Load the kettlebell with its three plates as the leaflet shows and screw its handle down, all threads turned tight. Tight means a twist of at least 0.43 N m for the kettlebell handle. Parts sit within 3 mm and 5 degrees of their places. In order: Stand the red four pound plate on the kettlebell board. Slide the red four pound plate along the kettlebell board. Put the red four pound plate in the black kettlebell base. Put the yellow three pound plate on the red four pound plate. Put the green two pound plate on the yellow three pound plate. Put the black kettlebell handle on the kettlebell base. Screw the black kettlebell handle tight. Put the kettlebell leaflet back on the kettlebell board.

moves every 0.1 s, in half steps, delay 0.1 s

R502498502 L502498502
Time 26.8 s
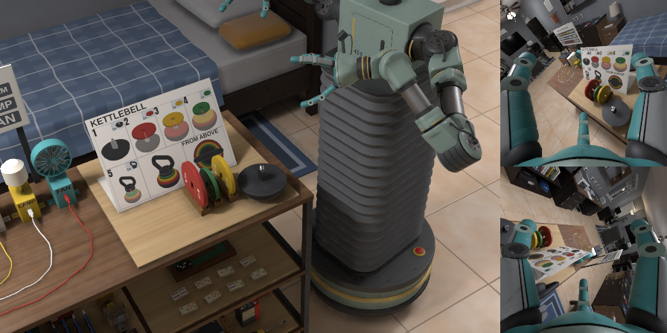C540 R487707690455526414415458532142t500418647i571541647m429541647e509706809 L528727618404519520519496598142t500582647i571459647m429459647e626759571

B500502498
B501508491
R504496500 B503516482
L508498495 B505524472
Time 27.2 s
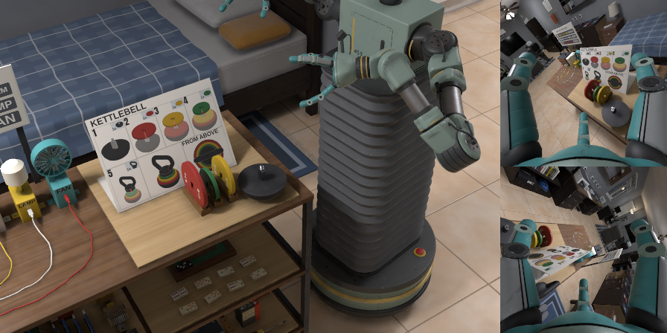C540 R487707691455526415415458532142t500418647i571541647m429541647e510706809 L527727618404519520520497598142t500582647i571459647m429459647e626759570

B506532464
B507540455
B509547447
B511554439
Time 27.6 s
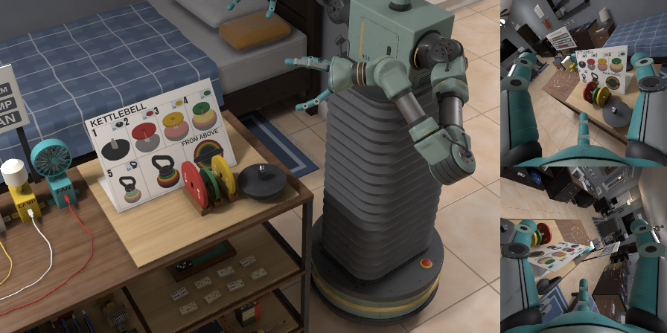C540 R491707691447526419419458540142t500418647i571541647m429541647e526705807 L525727615406519529529496596142t500582647i571459647m429459647e619759558

B513559433
B514564427
B515568423
B516571419
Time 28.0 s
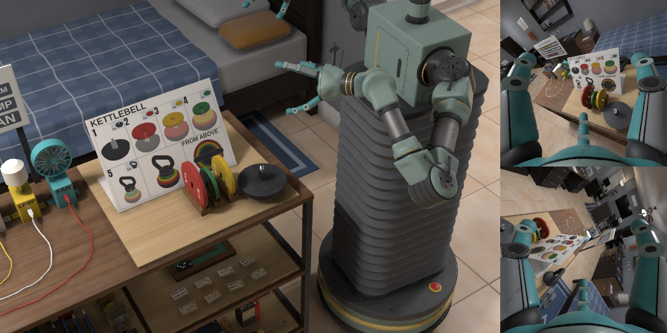C540 R502707691431526432429458556142t500418647i571541647m429541647e555705799 L520727610414519548548496587142t500582647i571459647m429459647e602759538

B517573416
B517575414
B517576413
B517575414
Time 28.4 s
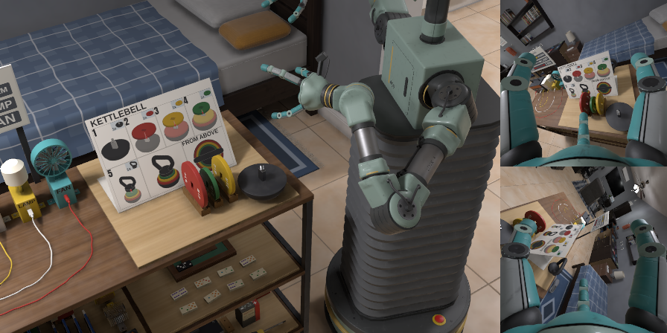C540 R512707689419526447441458569142t500418647i571541647m429541647e590706781 L513727605426519564565496576142t500582647i571459647m429459647e576759516

B517574416
B516571419
B516568422
B514564427
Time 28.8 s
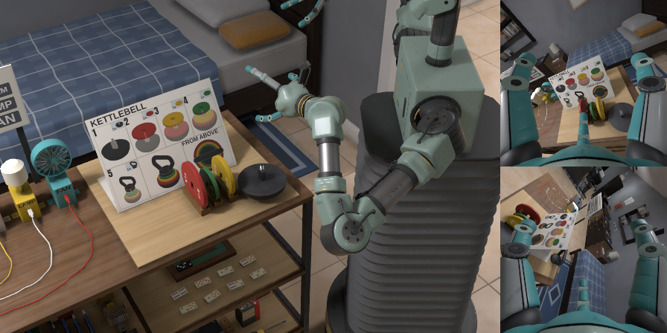C540 R524706682408526470461458582142t500418647i571541647m429541647e620706755 L503727602445519581583496556142t500582647i571459647m429459647e544759501

B513559433
B511553439
B510547446
B507540454
